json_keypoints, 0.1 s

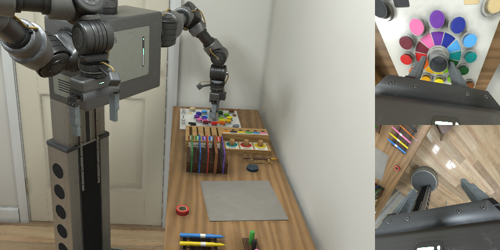R 361 -348 406, 0 0 -100, 0 -100 0, 110. L 50 705 41, 0 0 -100, -37 93 0, 56. Base. Camera 1106 -1029 833, -53 75 -39, 81 59 5
{"right": {"points": [360.6, -348.3, 525.8, 360.7, -283.4, 405.7, 360.6, -413.4, 405.8]}, "left": {"points": [50.2, 705.2, 161.0, 36.3, 740.5, 41.1, 64.1, 670.2, 41.0]}, "base": [0.0, 0.0, 0.000]}

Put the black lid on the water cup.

{"right": {"points": [360.6, -348.6, 525.6, 360.7, -283.6, 405.6, 360.6, -413.6, 405.6]}, "left": {"points": [57.1, 699.0, 193.4, 43.6, 736.6, 73.4, 70.6, 661.6, 73.3]}}
